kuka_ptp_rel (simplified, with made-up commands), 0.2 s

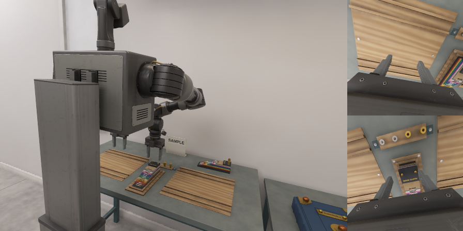R joints 78 1 -113 98 -68 -15 3, 405 -29 954, 0 0 -100, 6 -100 0, 68. L joints 82 31 -119 121 -64 -22 -1, 380 221 973, 0 0 -100, 6 -100 0, 68. Torso joints 934. Base. Camera -495 -549 1437, 89 41 -21, 43 -90 7

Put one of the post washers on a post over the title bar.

R: PTP_REL {A1 0.78, A2 -3.04, A3 0.18, A4 -9.91, A5 1.22, A6 4.76, A7 -6.27}
R: GRIP(28.8)
L: PTP_REL {A1 0.05, A2 -0.04, A3 0.01, A4 0.07, A5 -0.06, A6 0.03, A7 0.12}
